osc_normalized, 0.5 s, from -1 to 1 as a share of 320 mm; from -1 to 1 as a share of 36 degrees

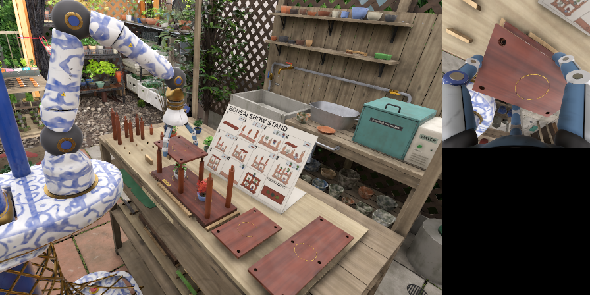R 417 -65 174, 0 -1 -100, 1 -100 1, 128, tips 0 -67 149, 65 36 147, -65 36 147. Base. Camera -54 -847 640, 60 66 -46, 77 -64 8

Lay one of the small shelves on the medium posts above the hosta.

[-0.005, -0.001, -0.012, 0.000, 0.000, 0.000, -0.58, 0.000, -0.003, 0.000, -0.003, 0.001, 0.000, 0.003, 0.003, 0.000, 0.000, 0.000, 0.000]
